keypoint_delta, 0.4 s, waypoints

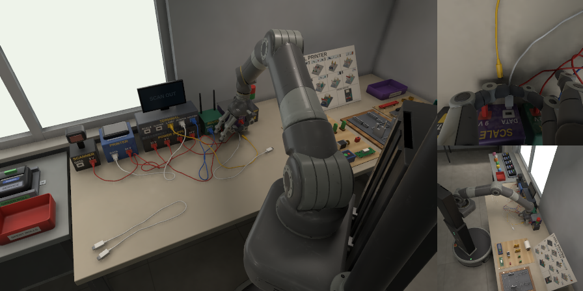R 72 789 1079, -11 99 -6, -90 -13 -41, 0, tips 0 -13 159, 30 98 175, 0 7 161, -30 98 175. Base. Camera 816, -1 63 78, 100 2 0

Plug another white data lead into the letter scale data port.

R492497509507499503507501503t500505496i500497501m500490494r500499501 B500500500
